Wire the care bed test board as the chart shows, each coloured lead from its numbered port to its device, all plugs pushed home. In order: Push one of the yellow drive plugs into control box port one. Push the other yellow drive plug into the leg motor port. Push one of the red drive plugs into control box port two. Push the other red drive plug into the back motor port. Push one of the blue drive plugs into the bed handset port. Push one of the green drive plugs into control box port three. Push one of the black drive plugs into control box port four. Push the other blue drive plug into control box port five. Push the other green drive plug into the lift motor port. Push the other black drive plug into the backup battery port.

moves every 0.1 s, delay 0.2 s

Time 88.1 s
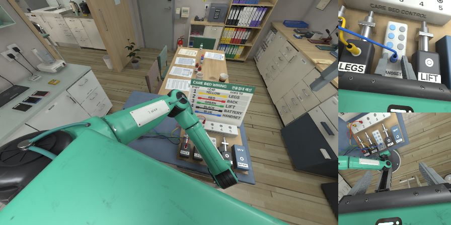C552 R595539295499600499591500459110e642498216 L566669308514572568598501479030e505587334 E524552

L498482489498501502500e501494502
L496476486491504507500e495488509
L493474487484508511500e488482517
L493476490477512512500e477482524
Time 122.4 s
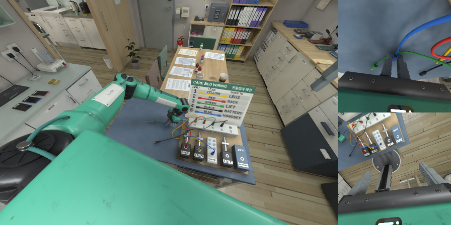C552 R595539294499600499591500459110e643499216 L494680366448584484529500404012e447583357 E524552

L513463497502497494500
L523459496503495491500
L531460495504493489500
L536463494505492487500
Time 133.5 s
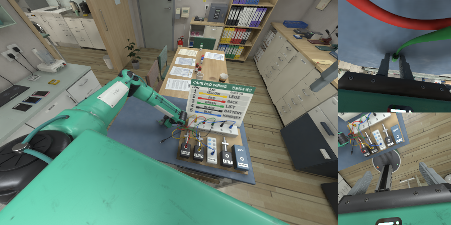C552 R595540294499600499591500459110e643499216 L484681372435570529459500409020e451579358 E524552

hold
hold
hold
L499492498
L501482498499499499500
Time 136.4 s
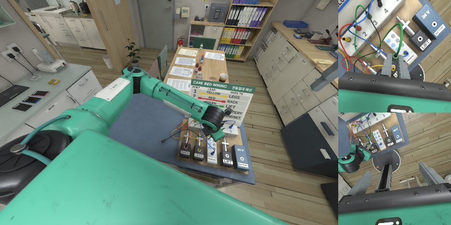C552 R595539294499600499591500459110e643499216 L563634318538591517542500409012e466578356 E524552

L535514478509490486500e537529477
L532520479509491487500e534529475
L524526484507492490500e526528476
L516528489505495493500e516525480
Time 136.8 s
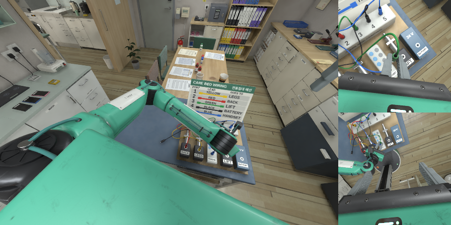C552 R595539295499600499591500459110e642499216 L579640308552578535556500417012e482591346 E524552

L507525494503498496500e507518487
L501518497501499498500e502511493
L499509500
L498503500
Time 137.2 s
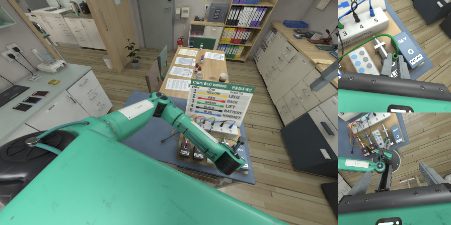C552 R595539295499600499591500459110e642498216 L586651304556571543561500421012e486599340 E524552

hold
hold
L498506499502500499500
L498512499503500498500
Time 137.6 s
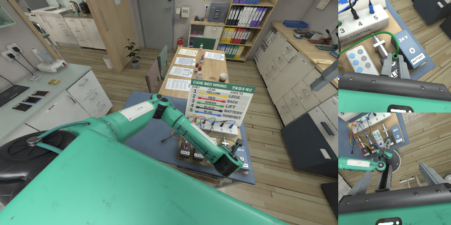C552 R595539295499600499591500459110e642498216 L586653304556571543561499421012e486599340 E524552

L498511499
L499506499
L499504500
L499504500
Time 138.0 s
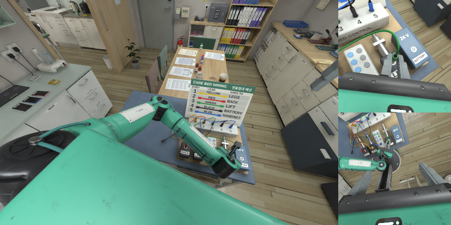C552 R595539295499600499591500459110e642498216 L586656304557569545561500421012e486602339 E524552

hold
hold
hold
L498503499
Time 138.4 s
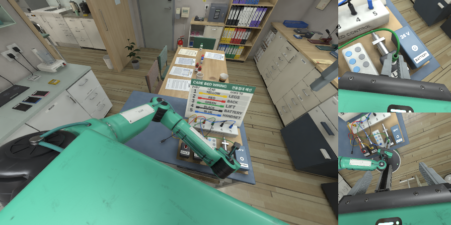C552 R595539295499600499591500459110e642498216 L586658304557569545561500421012e486603338 E524552

L498508499
L498510499e501503497
L498512499500500500500e501502497
L498513499
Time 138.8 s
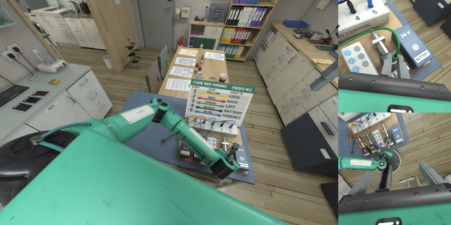C552 R595539295499600499591500459110e643498216 L586661304558568545562501421012e486604338 E524552

L498515499
L497518498
L497518498
L497512498
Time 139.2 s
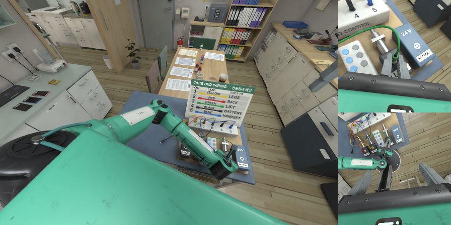C552 R595540295499600499591500459110e643499216 L586664304559567546561500421012e486605337 E524552

hold
L498507498
L498503499
L498502499
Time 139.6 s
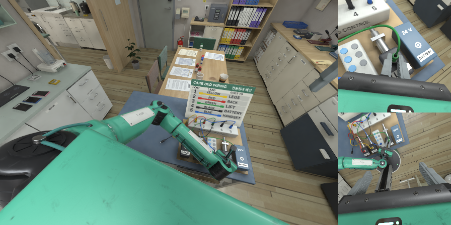C552 R596540295499600499591500459110e643499217 L586665304559567546562500421012e486606336 E524552

hold
hold
hold
L498502499499500501517
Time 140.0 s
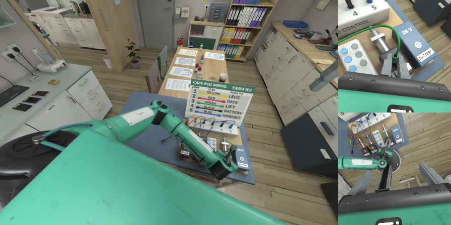C552 R595540295499600499591500459110e642499216 L586665304558568545561500421012e485606336 E524552

L498501499
hold
L498500498
hold
L498498499
L495492498500500500500e501494504
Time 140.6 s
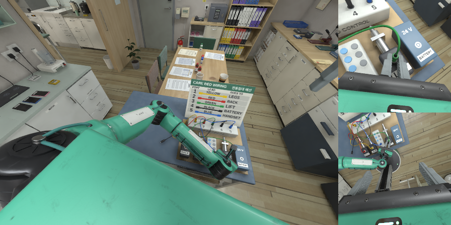C552 R595540295499600499591500459110e642499216 L586665304558568545561500421021e485606336 E524552

L491485495
L485477492500500501500
L479471491498500503500e493489511
L471467494496501506500e489482517
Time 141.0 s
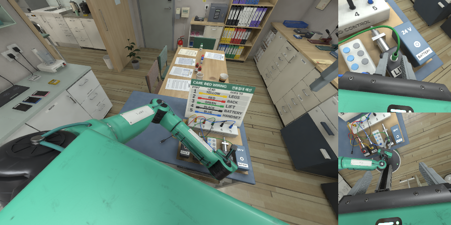C552 R595539295499600499591500459110e642498216 L584662303557568545561500421029e485604338 E524552

L466466499493501509500e484478520
L462471505491502512500e478477521
L460478509489502515514e474478521
L458484512488502516500e470478520
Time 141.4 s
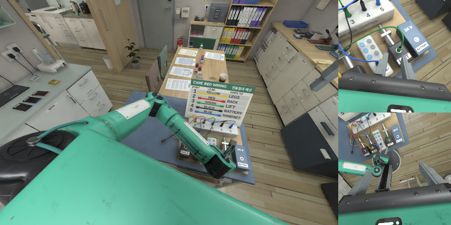C552 R595539295499600499591500459110e642498216 L573648300552576540560501420029e480597344 E524552

L458488514488501517500
L458492516489501517500
L458496516488502517500
L458499517488502518500
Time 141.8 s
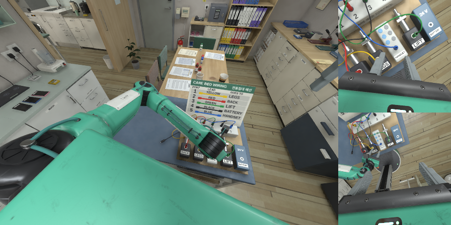C552 R595539295499600499591500459110e643499216 L553640306531593522558501418043e464587354 E524552

L458501518488501518500
L458504518488501518500e472489506
L458506518488501518500e474490505
L459508518489501518500
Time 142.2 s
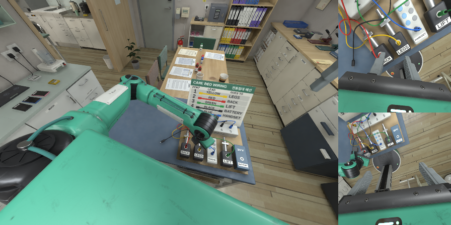C552 R595539295499600499591500459110e643499216 L536640314506600505555500417043e451582357 E524552

L460510518489501517500
L461513518489501517500
L461516518490501518500
L463519517490501517500
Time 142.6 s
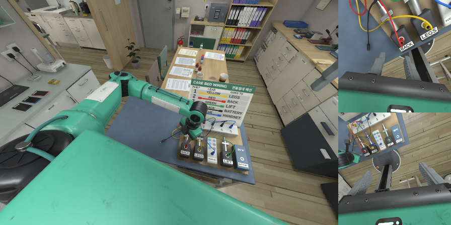C552 R595539294499600499591500459110e643499216 L520643321483598490554500416043e443580358 E524552

L465523516490501516500
L467528515491501516500
L471532514492501515500e504512496
L479533510494501510500e507512496
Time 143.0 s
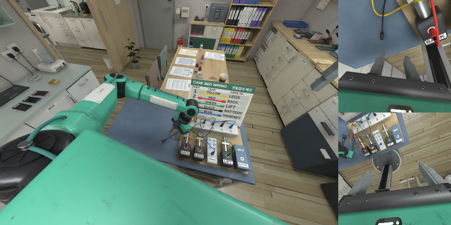C552 R595539294499600499591500459110e643499216 L503654329457586473552500415043e438584356 E524552

L487532506497501506500
L493525502499501503500
L497517501
L499509500
